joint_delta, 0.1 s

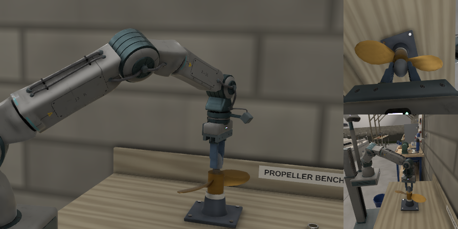R joints 67 55 38 65 -32 70 -100, 494 -480 984, 0 1 -100, -94 34 0, 33. Torso joints 552. Camera -788 -529 1337, 98 14 -17, 15 -99 3

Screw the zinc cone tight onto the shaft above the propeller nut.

R468485435496552491758490
